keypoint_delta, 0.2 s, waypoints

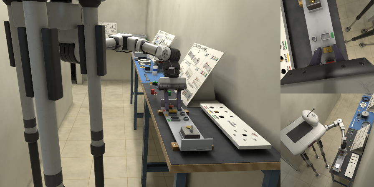R 147 348 880, 4 88 -47, -100 0 -9, 38. Base. Camera 405, 1 32 95, 100 -3 0

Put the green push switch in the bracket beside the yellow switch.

R493475525499500501516500497 B500500500
